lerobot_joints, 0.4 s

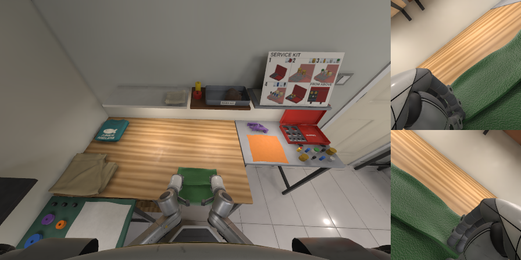R joints -14 13 -44 96 -42 -47 63, 413 -107 21, 17 0 -99, 99 -1 17, 18, tips 16 34 134, 25 68 136, 6 67 135, -11 68 131. L joints -10 16 -49 95 -40 -46 65, 419 92 19, 18 -2 -98, -98 8 -18, 0, tips 20 -56 126, 25 -60 132, 6 -61 132, -11 -65 131. Torso joints 930. Base. Head 0 48. Camera 129 0 848, 67 0 -74, 0 -100 0
{"right_j1.pos": -13.8, "right_j2.pos": 12.9, "right_j3.pos": -44.2, "right_j4.pos": 95.6, "right_j5.pos": -41.7, "right_j6.pos": -46.9, "right_j7.pos": 62.9, "right_grip.pos": 17, "right_thumb_x.pos": 15.8, "right_thumb_y.pos": 33.6, "right_thumb_z.pos": 133.9, "right_index_x.pos": 24.8, "right_index_y.pos": 67.5, "right_index_z.pos": 135.6, "right_middle_x.pos": 6.2, "right_middle_y.pos": 67.5, "right_middle_z.pos": 135.3, "right_ring_x.pos": -11.2, "right_ring_y.pos": 67.6, "right_ring_z.pos": 131.2, "left_j1.pos": -10.1, "left_j2.pos": 16.4, "left_j3.pos": -48.7, "left_j4.pos": 94.8, "left_j5.pos": -40.0, "left_j6.pos": -45.8, "left_j7.pos": 64.8, "left_grip.pos": 0, "left_thumb_x.pos": 20.1, "left_thumb_y.pos": -55.6, "left_thumb_z.pos": 125.9, "left_index_x.pos": 25.0, "left_index_y.pos": -59.7, "left_index_z.pos": 132.3, "left_middle_x.pos": 6.1, "left_middle_y.pos": -61.1, "left_middle_z.pos": 132.0, "left_ring_x.pos": -11.4, "left_ring_y.pos": -64.6, "left_ring_z.pos": 131.3, "t1.pos": 930.4, "forward.pos": 0.0, "left.pos": 0.0, "turn_left.pos": 0.0, "pan.pos": -0.1, "tilt.pos": 48.1}

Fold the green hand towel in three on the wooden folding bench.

{"right_j1.pos": -15.1, "right_j2.pos": 12.5, "right_j3.pos": -43.6, "right_j4.pos": 94.2, "right_j5.pos": -46.1, "right_j6.pos": -44.0, "right_j7.pos": 66.0, "right_grip.pos": 0, "right_thumb_x.pos": 20.0, "right_thumb_y.pos": 69.3, "right_thumb_z.pos": 118.3, "right_index_x.pos": 21.9, "right_index_y.pos": 46.2, "right_index_z.pos": 127.4, "right_middle_x.pos": 6.2, "right_middle_y.pos": 56.7, "right_middle_z.pos": 131.1, "right_ring_x.pos": -11.2, "right_ring_y.pos": 61.5, "right_ring_z.pos": 131.2, "left_j1.pos": -11.3, "left_j2.pos": 16.1, "left_j3.pos": -48.2, "left_j4.pos": 93.9, "left_j5.pos": -43.5, "left_j6.pos": -43.8, "left_j7.pos": 66.8, "left_grip.pos": 15, "left_thumb_x.pos": 16.2, "left_thumb_y.pos": -35.2, "left_thumb_z.pos": 134.0, "left_index_x.pos": 24.8, "left_index_y.pos": -67.3, "left_index_z.pos": 135.8, "left_middle_x.pos": 6.8, "left_middle_y.pos": -69.1, "left_middle_z.pos": 136.3, "left_ring_x.pos": -11.4, "left_ring_y.pos": -66.2, "left_ring_z.pos": 131.3, "t1.pos": 930.2, "forward.pos": 0.0, "left.pos": 0.1, "turn_left.pos": 0.0, "pan.pos": 0.0, "tilt.pos": 48.0}
